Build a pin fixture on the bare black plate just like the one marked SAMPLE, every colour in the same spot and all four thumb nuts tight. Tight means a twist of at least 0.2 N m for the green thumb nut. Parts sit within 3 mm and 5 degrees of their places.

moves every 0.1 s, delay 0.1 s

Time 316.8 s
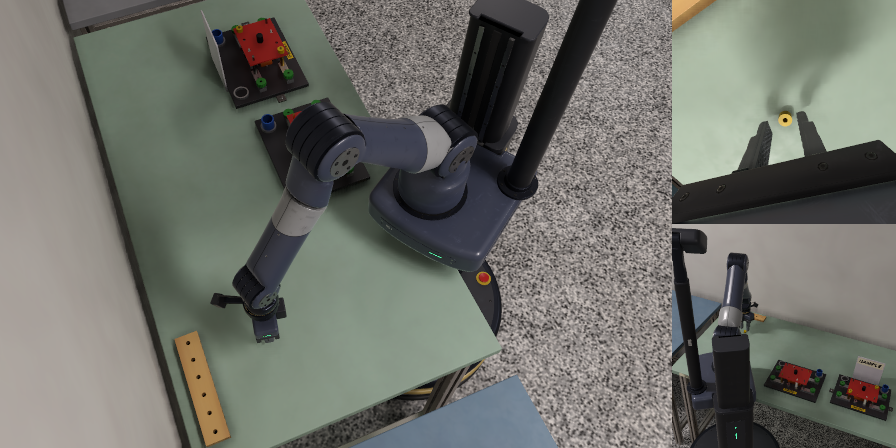C560 R468824373500600500478500598034e500689400

R500511501
R501506501
hold
hold
R500499500500500500486
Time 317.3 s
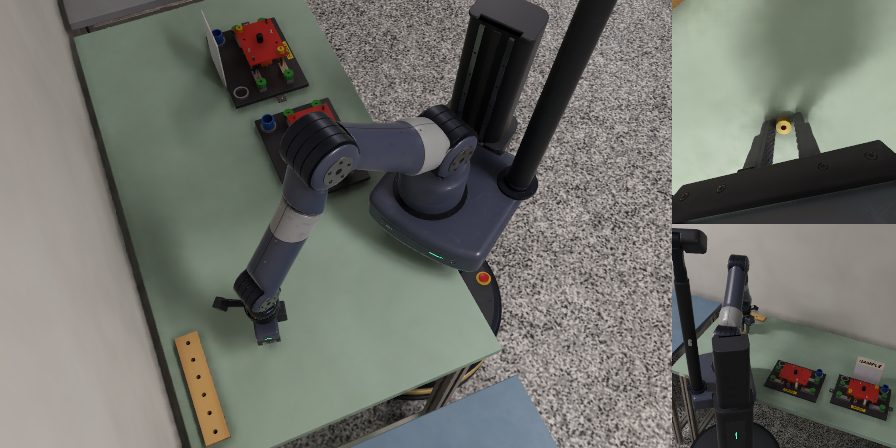C560 R468828373501600500478500598026e498693398

hold
hold
hold
hold
hold
R501487510500501500500
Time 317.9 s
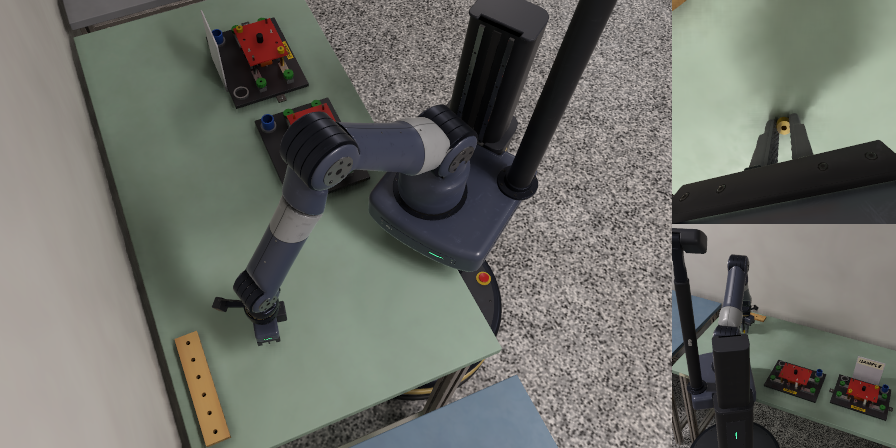C560 R468827373501600500478500598016e498693398

R501476522500502500500
R501475536499503500500
R502482547500504500500
R502486552501504500500
R502489553501504500500
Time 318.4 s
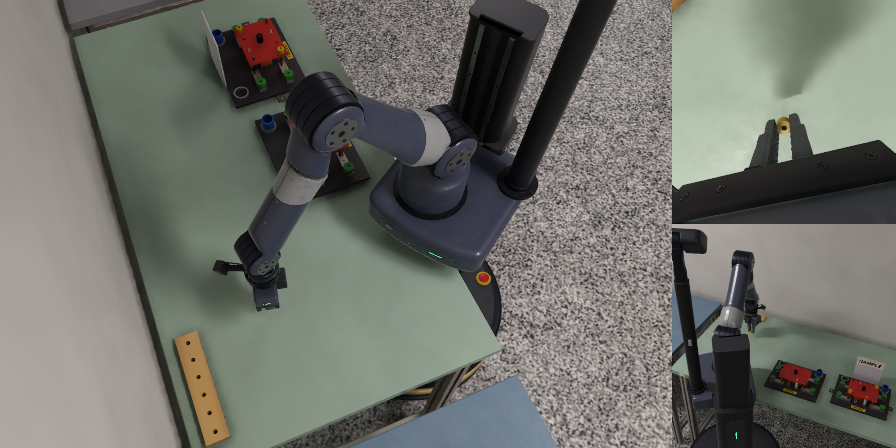C560 R468817390501600499484501599016e500683409

R502490553500504500500
R502490553501505500500
R503489553501505501500
R504489554501504501500
R508490554501504500500
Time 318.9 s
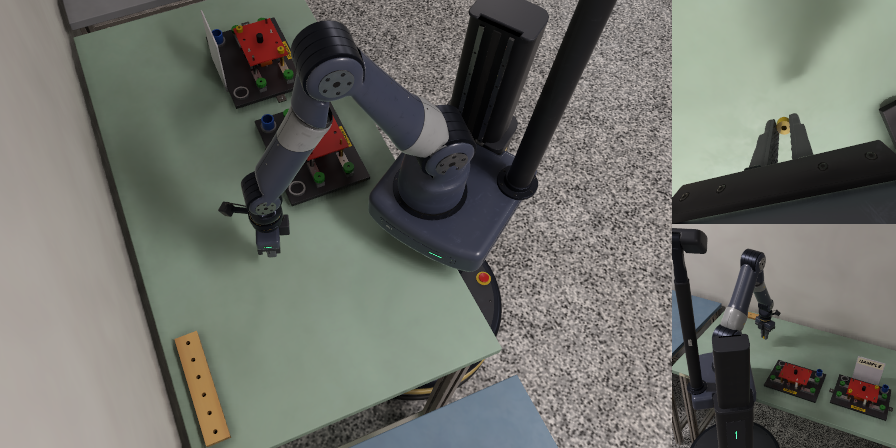C560 R469812419500600499492501600016e501675428

R511490552501504500500
R514490551501504500500
R517490551501505500500
R521490549501505500500
R524491547501504500500
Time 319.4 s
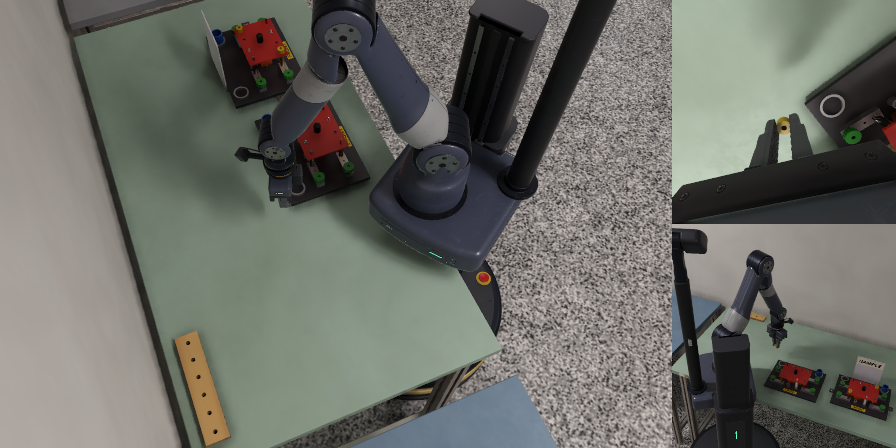C560 R475806448500600499500501600016e508669445

R528491546501504500500
R531491544501504499500
R534491541501503499500
R536492539501503499500
R537493538501504500500
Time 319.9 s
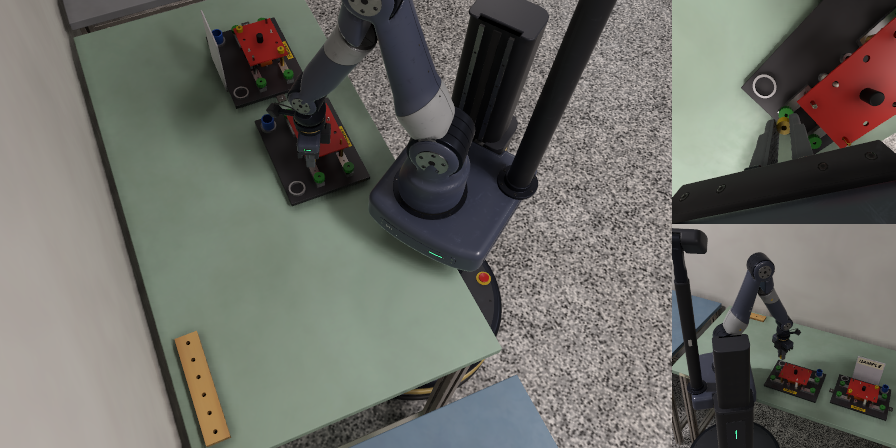C560 R491801472500600499507501600016e520664459

R535496535501503500500
R530504529501502499500
R522510521501502499500
R512509511
hold
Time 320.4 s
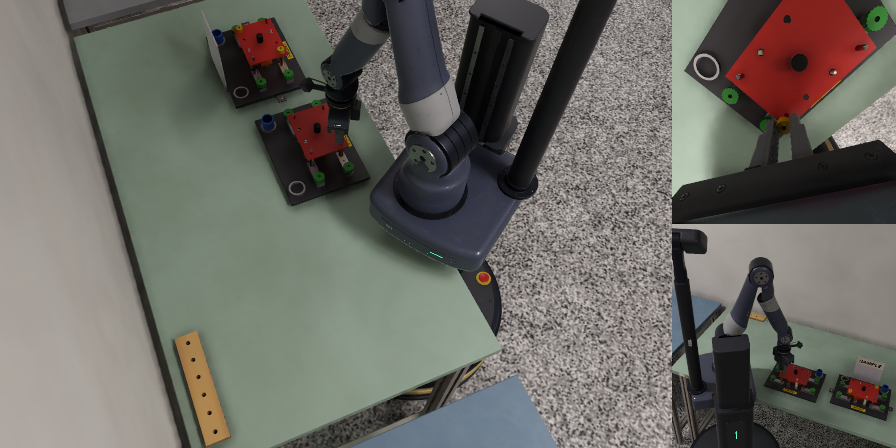C560 R507803488499600500512500599016e528664469

hold
R499500500
hold
R499501500
R499502500
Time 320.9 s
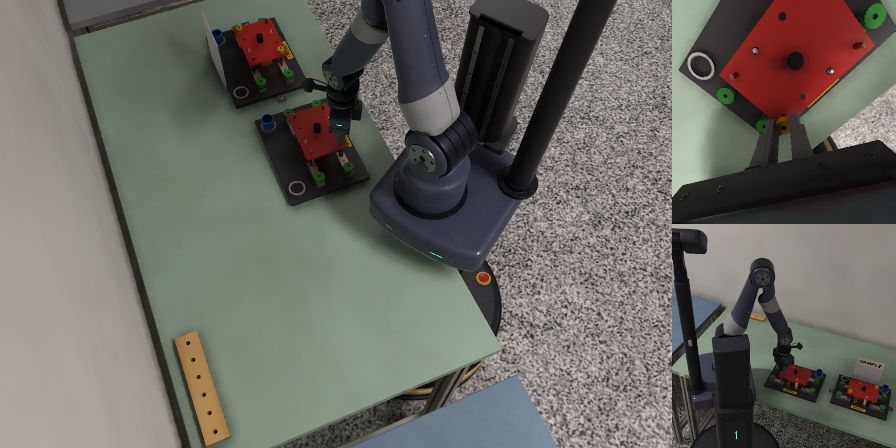C560 R507803488500600500512500599016e528664470

R499504500
R500506500
R500505500
hold
hold
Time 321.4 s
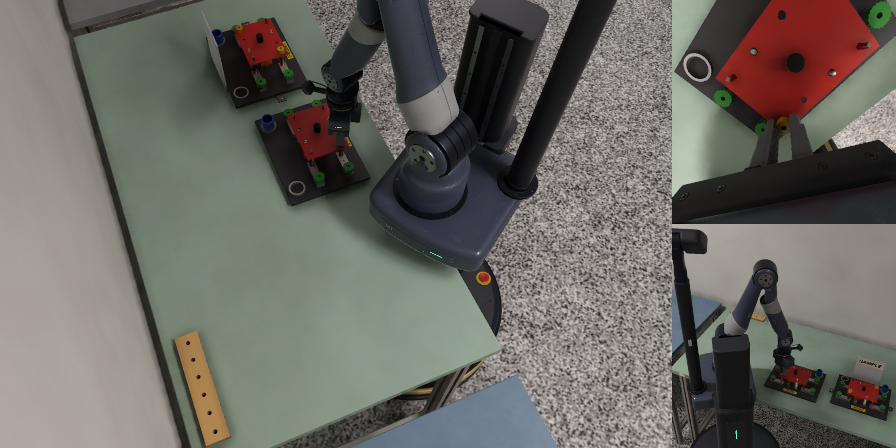C560 R507805488500600500512500599016e526665472

hold
hold
R500500499
R499500498
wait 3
R500505500
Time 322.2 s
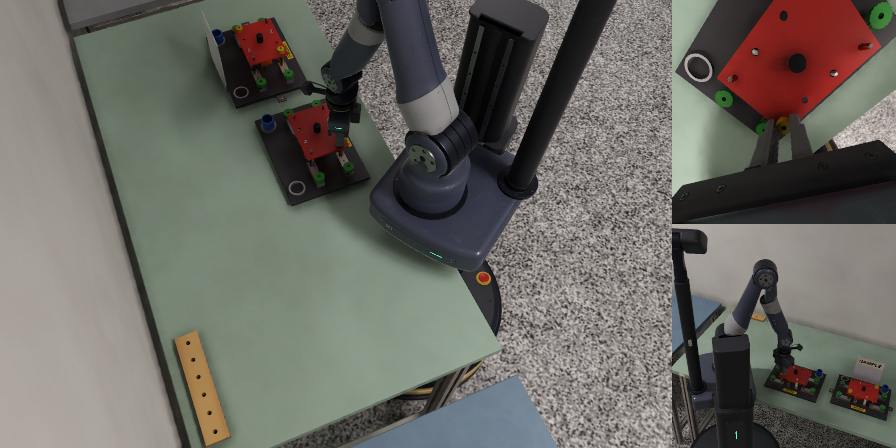C560 R506805488500600500512500599016e526665471

R500509500499500500500
R500508500
R500504500
hold
R500501499500500500512
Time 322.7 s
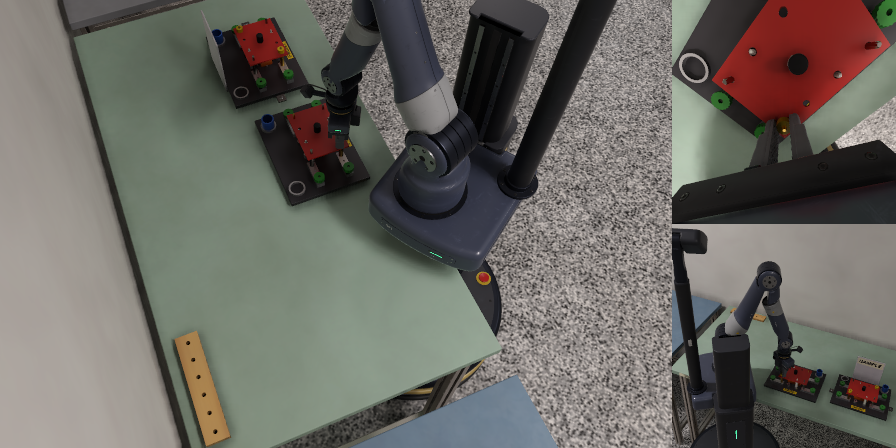C560 R506808488500600499512501599016e523667474

hold
hold
R500500500
hold
hold
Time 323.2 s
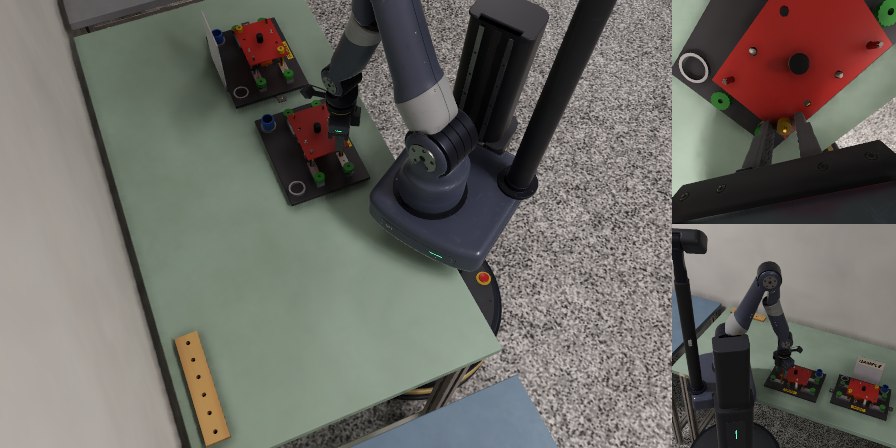C560 R506808488500600499512501599028e523667474

R500490500
R500481500
R501478499
R500480499
R500487499
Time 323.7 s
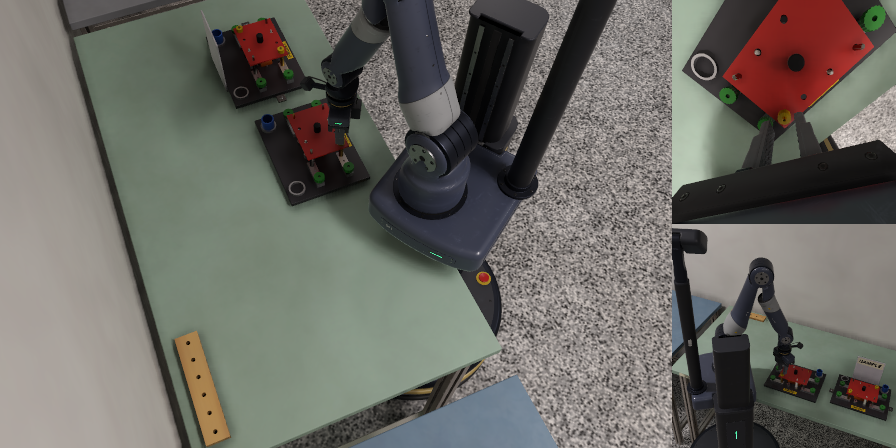C560 R507801488500600499512501599029e529663469

hold
hold
R500500500
hold
B493501500
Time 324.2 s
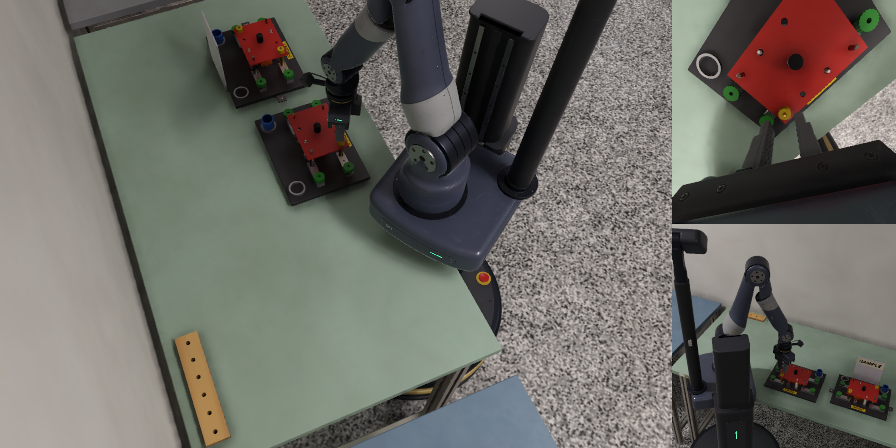C560 R507799488500600499512501599029e532662466

B481503498
B468506496
B457508495
B449509494
B444510494
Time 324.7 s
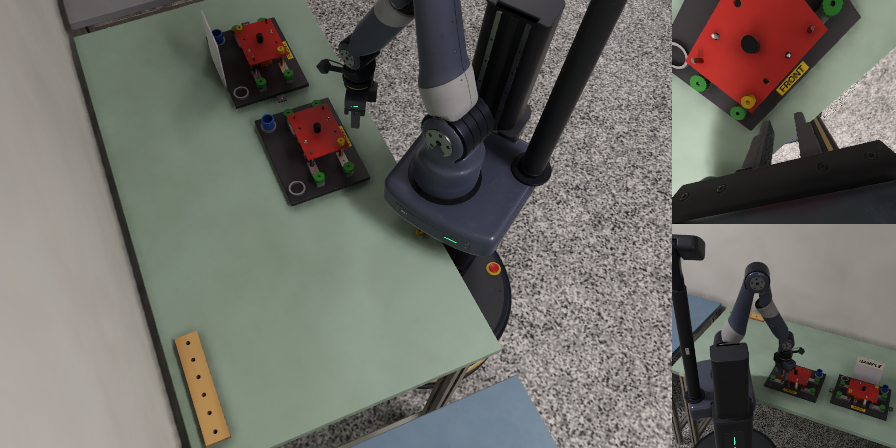C560 R520799502500600499514501599029e545662480

B441510493
B441510493
B444510493
B450509494
B459507495
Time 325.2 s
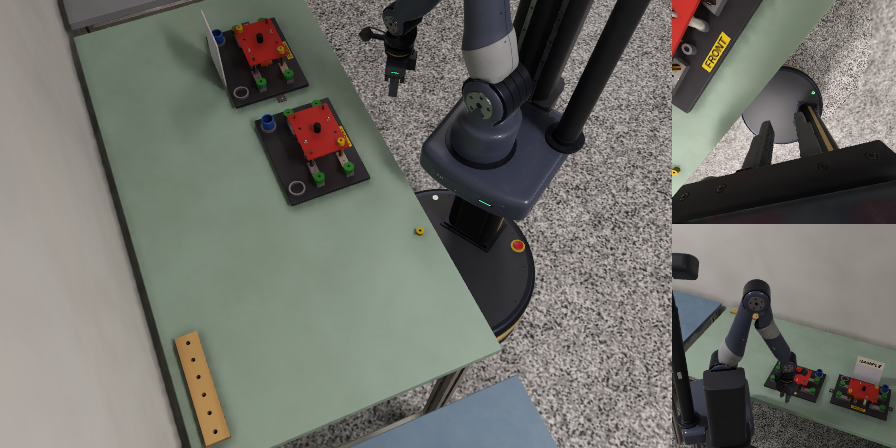C560 R542799524500600499516501599029e564662499

B470505497
B484503498
hold
hold
hold
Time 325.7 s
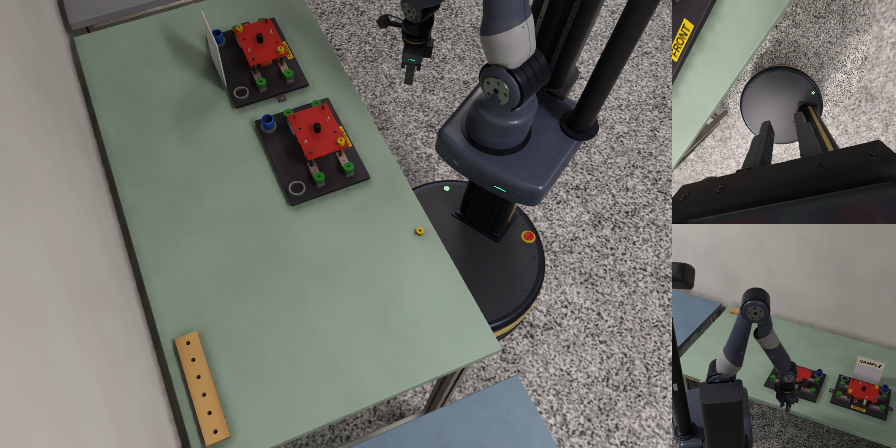C560 R550799532500600499517501599029e574662509

hold
hold
hold
R488502488500499500500
R476505476
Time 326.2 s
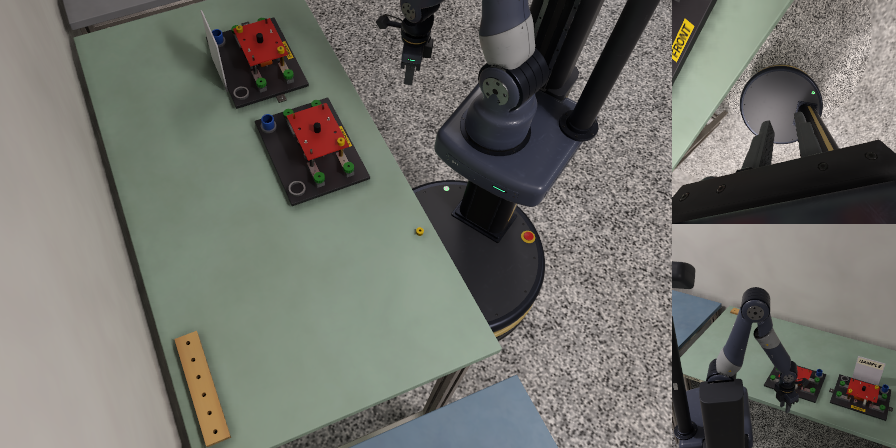C560 R549799531500600499517501599029e574662509

R467506469500498500500
R464507466
R463508462500498501500
R465508460500498501503
R469508457499497500500
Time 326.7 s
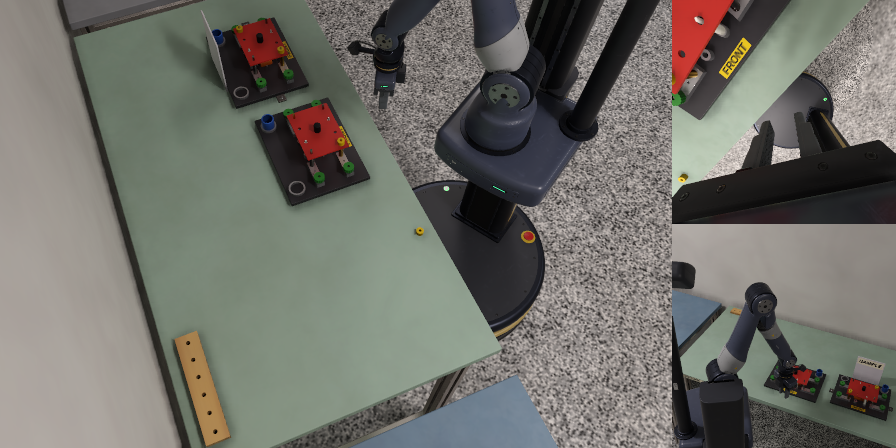C560 R530803511500600500513500599030e559665500

R474508454499497500500
R481509451499498501500
R489510449499498501500
R498510448499497501500
R507509449499497500500
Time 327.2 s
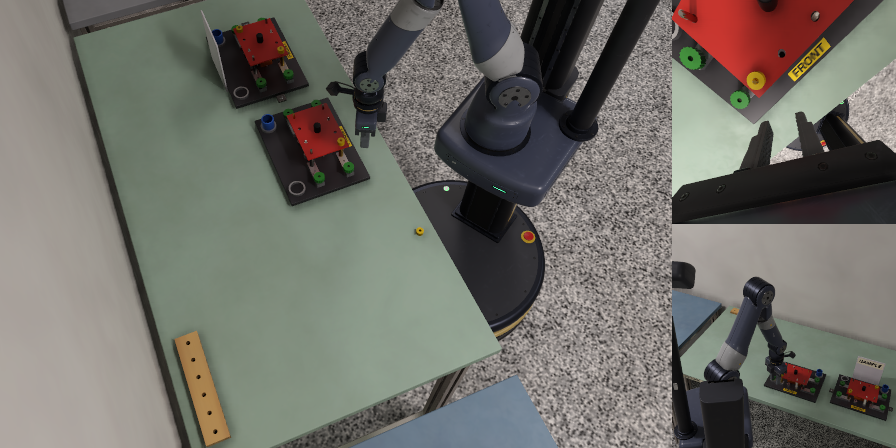C560 R522808487500600500508500600032e551668489

R516509450499498500500
R522509453499498500500
R527508454499498500500
R530507457499498500503
R532507457499498500500
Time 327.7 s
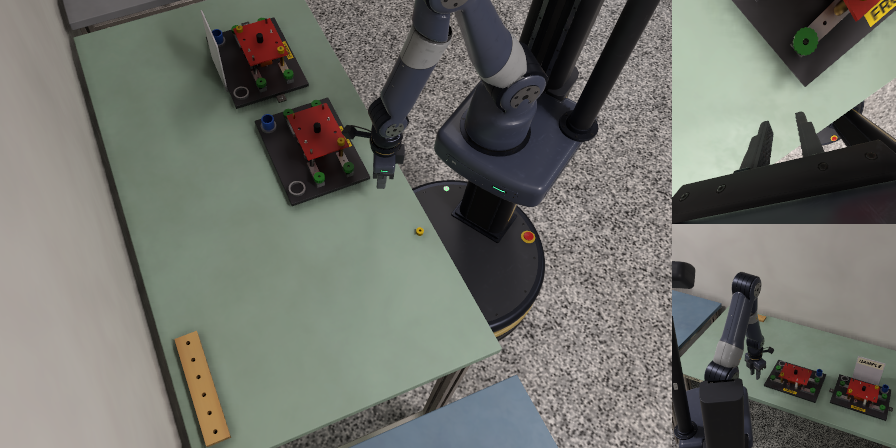C560 R533813461500600500504500600032e549671470

R533508458499498500500
R532508459499498500500
R531509462499498500500
R525513468499498499500
R518515477
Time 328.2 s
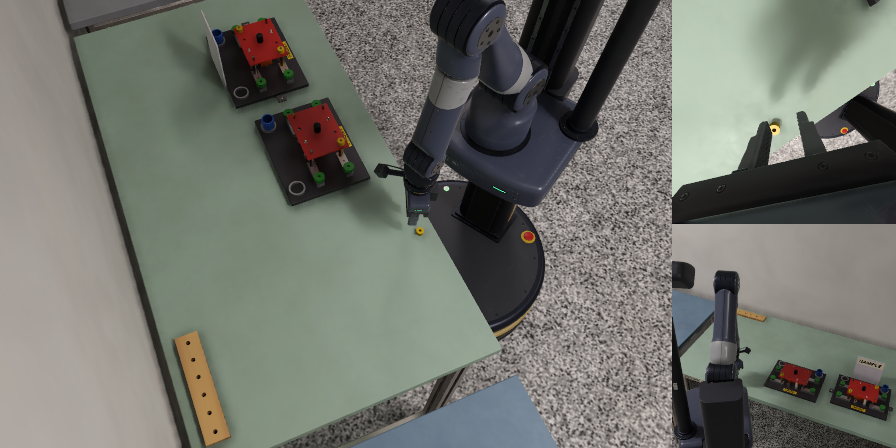C560 R550818440499600500500500600035e557674449

R510510488
hold
R500500500500500500500
hold
hold
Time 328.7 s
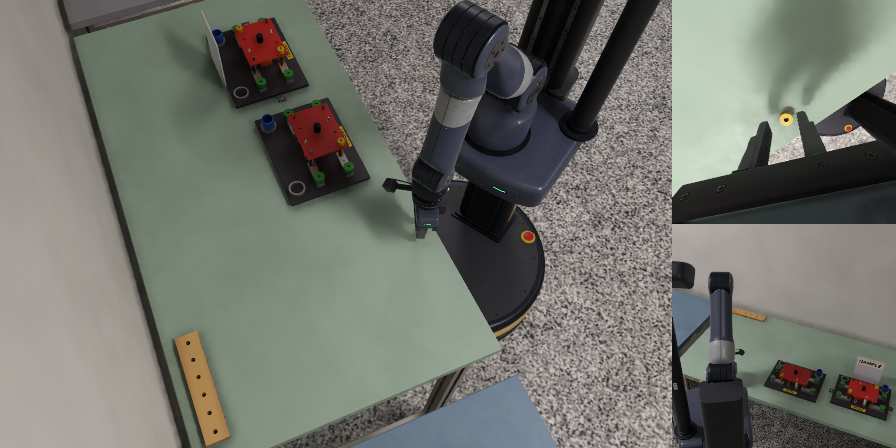C560 R554821436500600500500500600035e558678441

R502506502
R503513503500499500492
R502514502
R501511501
R500506500
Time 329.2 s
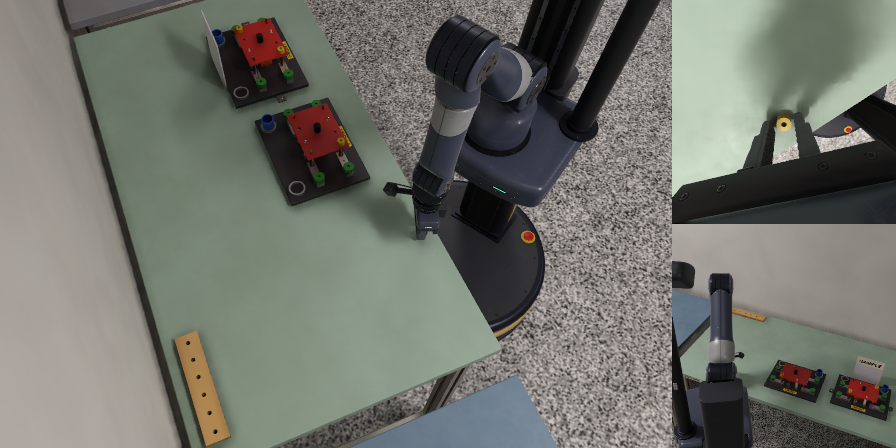C560 R555827436500600500499500600027e554683437

hold
hold
R500499501499500500486
hold
hold
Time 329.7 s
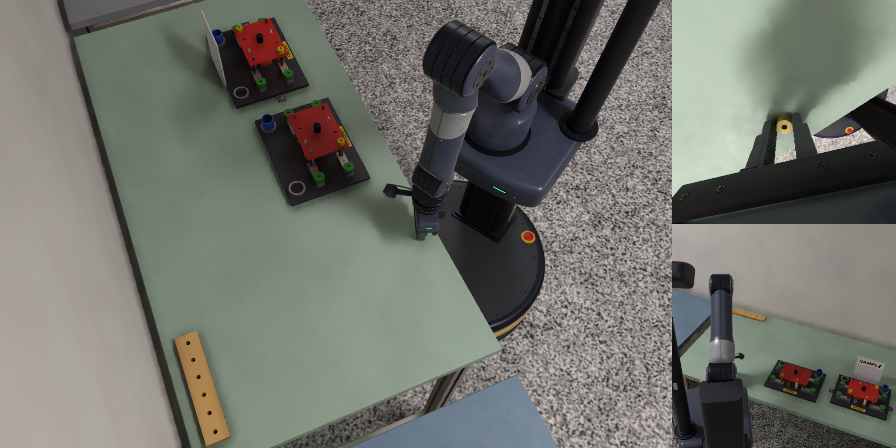C560 R555827436500600500499500600018e554683437

hold
hold
R500500501500500500495
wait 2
R497483504
R492468509500501500500
R483465519
R473470528501501500500
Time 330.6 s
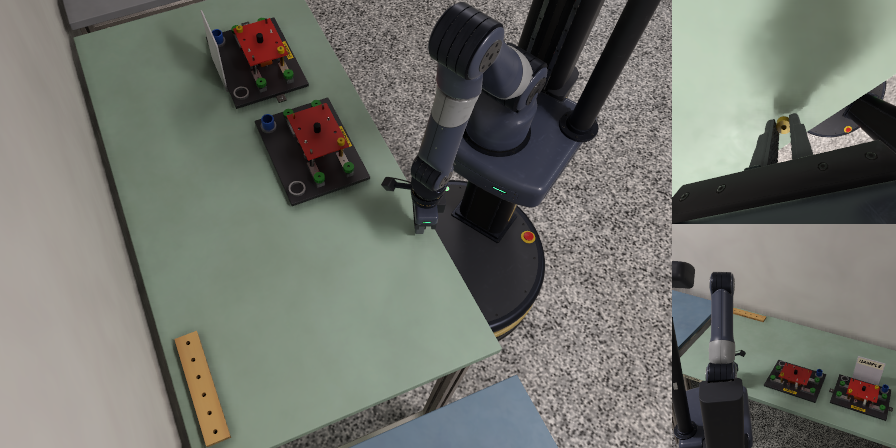C560 R553820438500600499499501600016e557677444

R466478534501502500500
R463485536501502501500
R462488537501502501500
R461488538
R462488538501502500500
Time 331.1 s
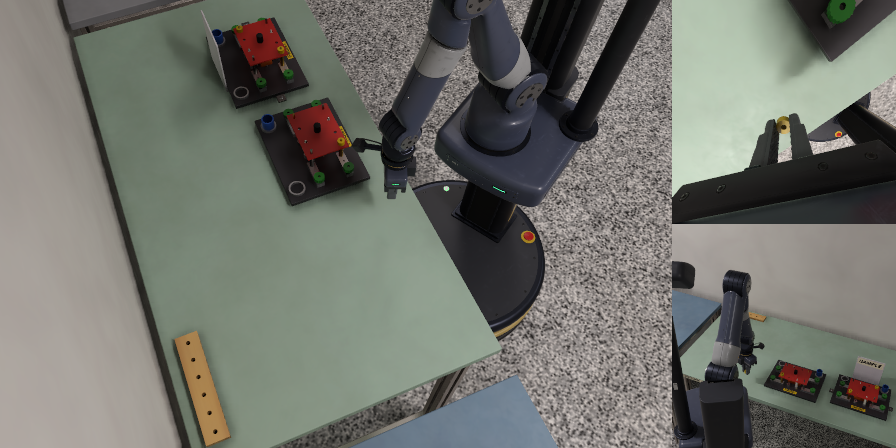C560 R535809455500600499503501600016e556668466

R462488538
R461488538501502500500
R462488537501502501500
R461488537501502501500
R462489537501502500500
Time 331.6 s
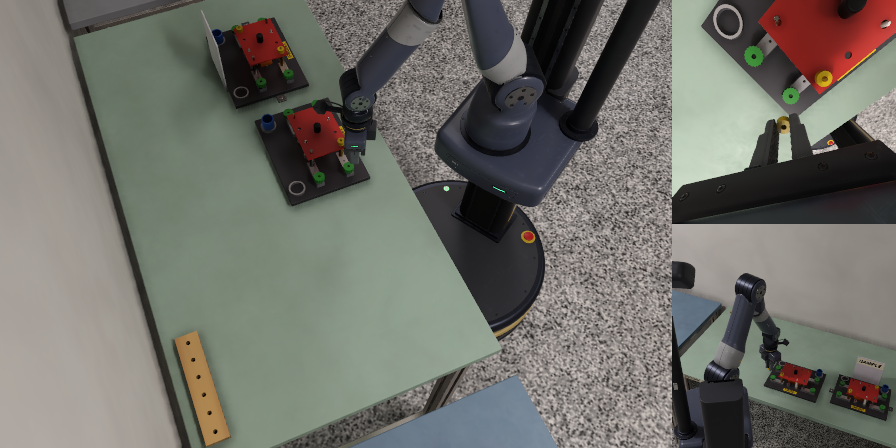C560 R513802475500600499506501600016e552668480

R462489537501502500500
R462488537
R462487537500502500500
R463489536500502500500
R465497534501502500500
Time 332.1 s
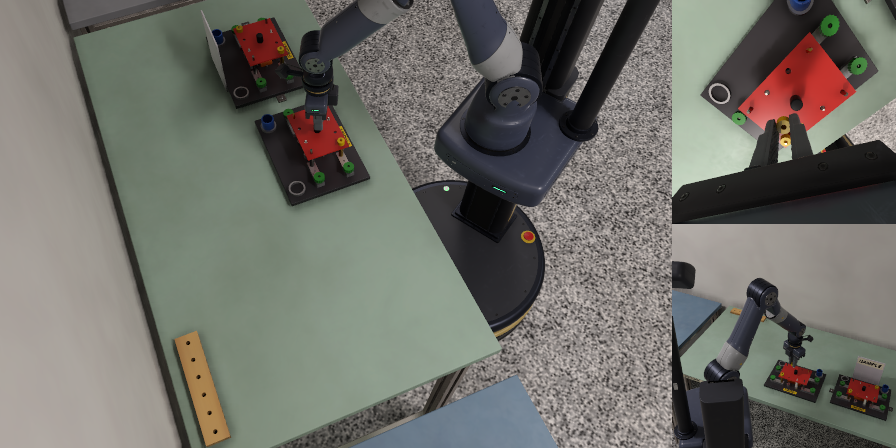C560 R492795494500600499510500600016e546671491

R469506530
R479517520500501501500
R490524510
R496517503
hold
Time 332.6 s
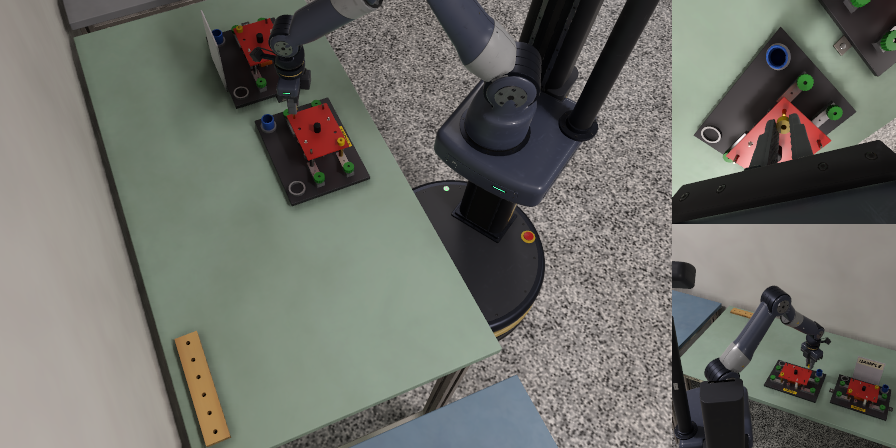C560 R477802507500600500512500599016e535681498

hold
hold
R501500500
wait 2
R502500500
hold
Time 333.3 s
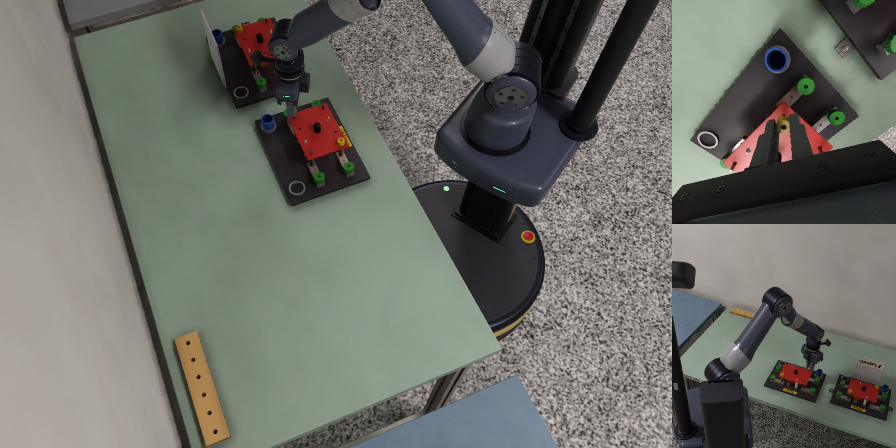C560 R477803507500600500512500599016e535681498

R501499500
hold
hold
R501502499
R502504499500500499500
R501506499
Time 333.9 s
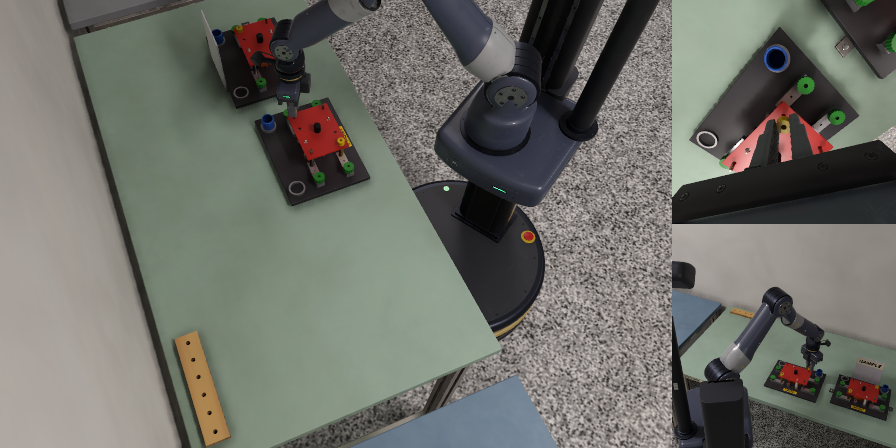C560 R478803507500600500512500599016e535681498

R500507499
R501505500
R501501500
hold
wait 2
R501504500
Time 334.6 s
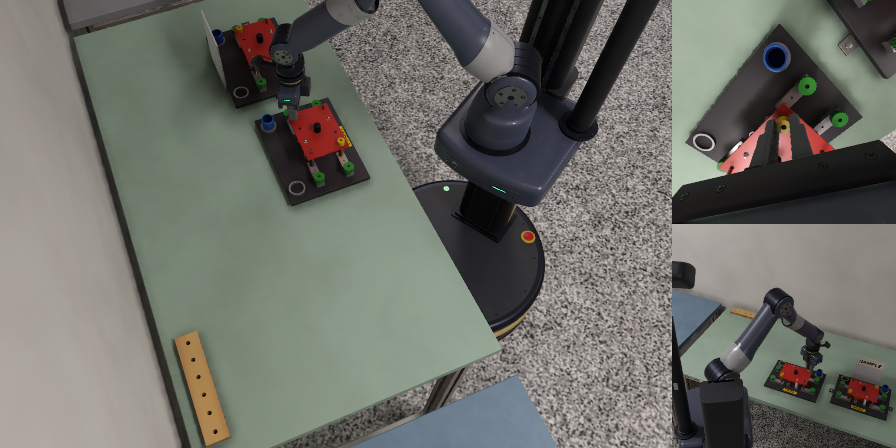C560 R478806507501600500512500599016e533683498

R501508500
R501508500
R500505500
hold
R501501500500500500512
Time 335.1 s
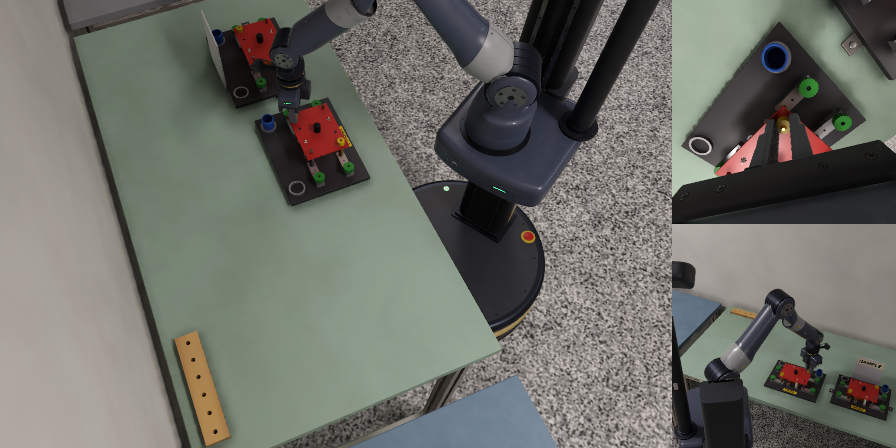C560 R478809507501600500512500599016e532684498

hold
hold
hold
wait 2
R501487500
R501474500500500500512
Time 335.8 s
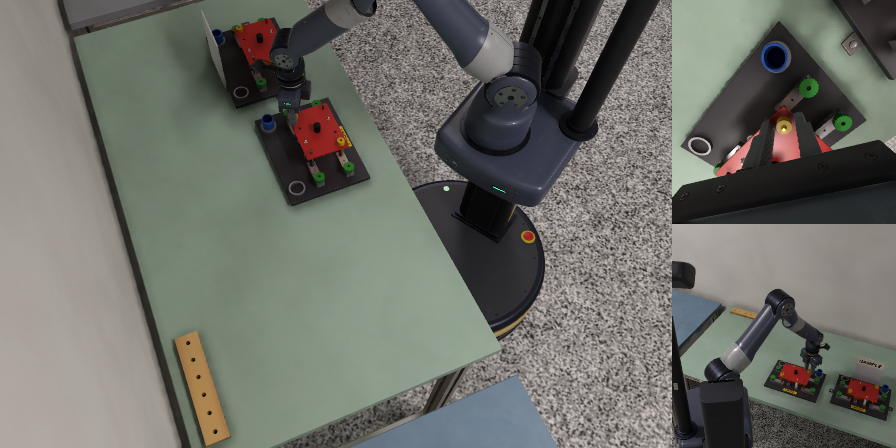C560 R478808507501600500512500599028e533683498

R501463500
R501458500500500501519
R501455500
R501455500500500500511
R500459500
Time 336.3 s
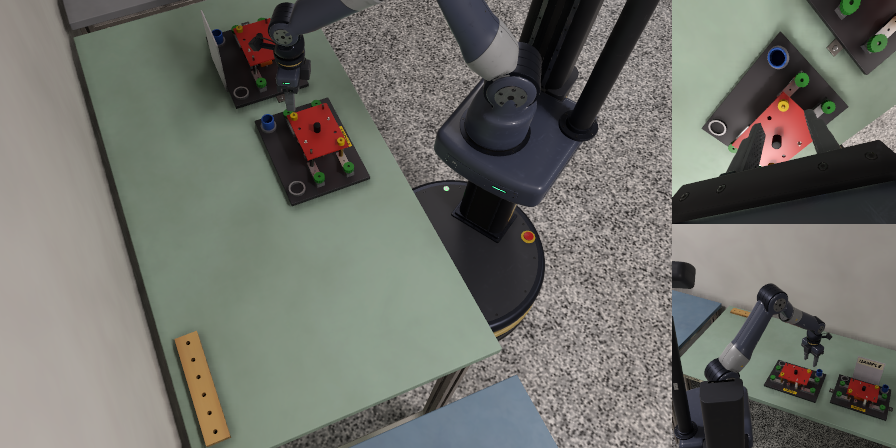C560 R478789507500600500512500599052e542675496

R500467499
R501482499
R501494500
hold
hold
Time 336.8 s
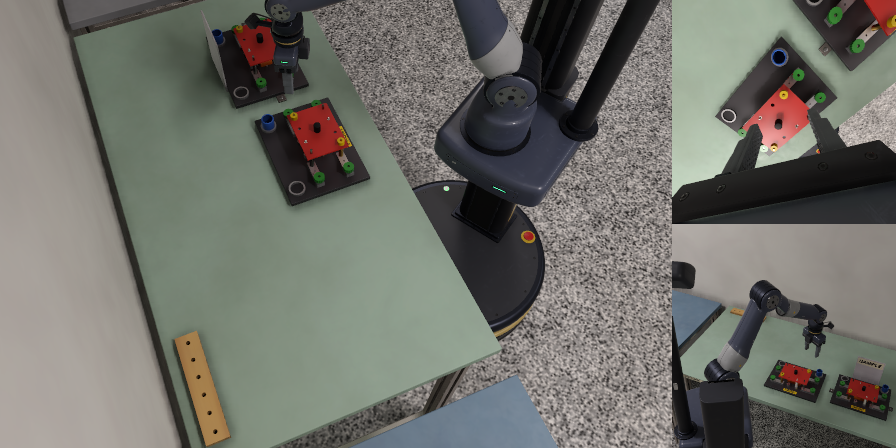C560 R478775507500600500512500599060e549670495

hold
hold
hold
hold
hold
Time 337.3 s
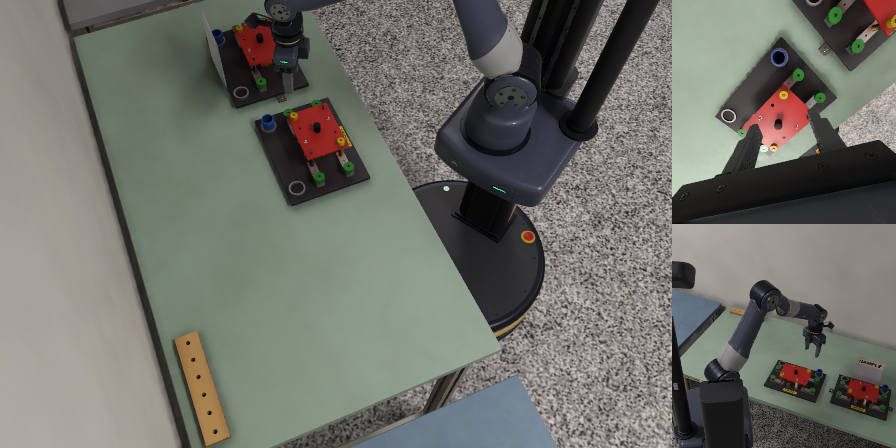C560 R478775507500600500512500599060e548670495

hold
hold
hold
hold
hold
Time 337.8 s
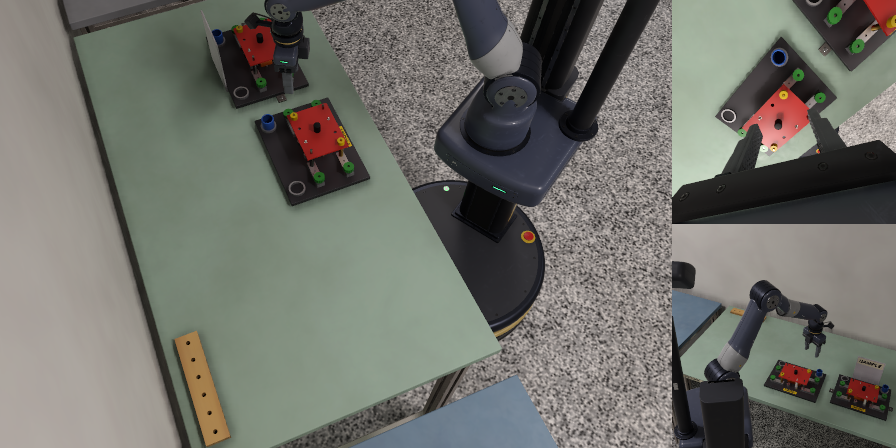C560 R478775507500600500512500599060e548670495

done
